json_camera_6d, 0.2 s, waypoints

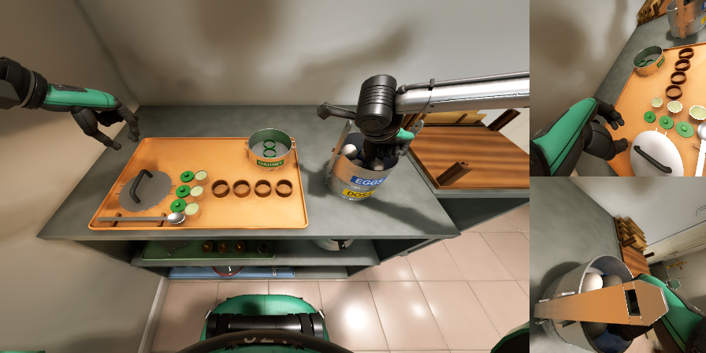R 283 -30 451, 24 76 61, 70 -56 43, 23, tips 14 21 125, 15 73 126, 6 44 66, -10 42 59, -21 40 54. L -322 -84 402, -1 61 79, -57 65 -51, 22, tips 14 -29 125, 24 -65 125, 7 -66 125, -10 -40 66, -22 -39 59. Base. Head 0 42. Camera 1243, 0 -62 -79
{"right": {"position": [0.283, -0.030, 0.451], "rotation": [-0.671, -0.323, 0.667, 0.703, -0.563, 0.435], "gripper": 0.023, "thumb": [0.014, 0.021, 0.125], "index": [0.015, 0.073, 0.126], "middle": [0.006, 0.044, 0.066], "ring": [-0.010, 0.042, 0.059], "little": [-0.021, 0.040, 0.054]}, "left": {"position": [-0.322, -0.084, 0.402], "rotation": [0.819, 0.456, -0.347, -0.573, 0.645, -0.505], "gripper": 0.022, "thumb": [0.014, -0.029, 0.125], "index": [0.024, -0.065, 0.125], "middle": [0.007, -0.066, 0.125], "ring": [-0.010, -0.040, 0.066], "little": [-0.022, -0.039, 0.059]}, "base": [0.000, 0.000, 0.000], "head": [-0.001, 0.732]}

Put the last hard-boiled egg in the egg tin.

{"right": {"position": [0.283, -0.030, 0.451], "rotation": [-0.671, -0.323, 0.667, 0.703, -0.563, 0.435], "gripper": 0.025, "thumb": [0.014, 0.019, 0.125], "index": [0.015, 0.074, 0.126], "middle": [0.006, 0.044, 0.066], "ring": [-0.010, 0.042, 0.059], "little": [-0.021, 0.040, 0.054]}, "left": {"position": [-0.322, -0.084, 0.402], "rotation": [0.819, 0.456, -0.347, -0.573, 0.645, -0.506], "gripper": 0.022, "thumb": [0.015, -0.028, 0.125], "index": [0.024, -0.065, 0.125], "middle": [0.007, -0.066, 0.125], "ring": [-0.010, -0.040, 0.066], "little": [-0.021, -0.039, 0.059]}, "base": [0.000, 0.000, 0.000], "head": [-0.002, 0.731]}
